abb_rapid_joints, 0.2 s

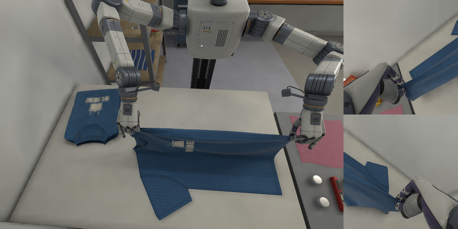R joints -42 134 27 97 91 -33 47, 633 -330 1012, 4 1 -100, 100 0 4, 0, tips 16 32 123, 21 47 125, 3 47 125, -12 47 122, -28 85 110. L joints 82 56 -70 98 61 -73 42, 635 295 1013, 5 1 -100, -100 0 -5, 0, tips 16 -32 123, 21 -47 125, 4 -44 124, -12 -47 122, -28 -86 110. Torso joints 651. Base. Camera 950 -146 1641, -54 -6 -84, -8 100 -2
T_ROB_R: MoveAbsJ [-41.8,134.3,27.5,96.6,91.2,-33.3,46.9], vmax, fine, tool0;
T_ROB_R: g_MoveTo 0.0;
T_ROB_R: Set_thumb [15.9,32.4,123.4];
T_ROB_R: Set_index [21.1,47.2,124.6];
T_ROB_R: Set_middle [2.6,46.7,125.3];
T_ROB_R: Set_ring [-12.2,47.1,122.1];
T_ROB_R: Set_little [-27.9,85.5,109.7];
T_ROB_L: MoveAbsJ [81.9,56.4,-70.3,98.4,61.3,-73.4,41.7], vmax, fine, tool0;
T_ROB_L: g_MoveTo 0.0;
T_ROB_L: Set_thumb [15.7,-32.0,123.3];
T_ROB_L: Set_index [21.2,-46.9,124.5];
T_ROB_L: Set_middle [3.9,-43.7,123.7];
T_ROB_L: Set_ring [-12.1,-46.5,122.0];
T_ROB_L: Set_little [-27.7,-86.5,110.1];
Set_torso [650.7];
Set_base [0.0,0.0,0.0];

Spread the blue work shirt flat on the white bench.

T_ROB_R: MoveAbsJ [-40.1,133.1,24.6,101.4,83.5,-31.4,54.2], vmax, fine, tool0;
T_ROB_R: Set_thumb [20.0,69.6,104.4];
T_ROB_R: Set_index [18.0,25.4,113.3];
T_ROB_R: Set_middle [5.5,36.2,119.3];
T_ROB_R: Set_little [-27.7,85.9,110.1];
T_ROB_L: MoveAbsJ [79.9,59.0,-70.3,102.8,59.8,-72.4,44.2], vmax, fine, tool0;
T_ROB_L: Set_thumb [19.5,-67.5,106.2];
T_ROB_L: Set_index [18.0,-26.1,113.4];
T_ROB_L: Set_middle [5.7,-35.6,119.0];
T_ROB_L: Set_ring [-12.1,-46.7,122.1];
T_ROB_L: Set_little [-27.5,-87.3,110.1];
Set_base [0.0,-0.1,0.0];
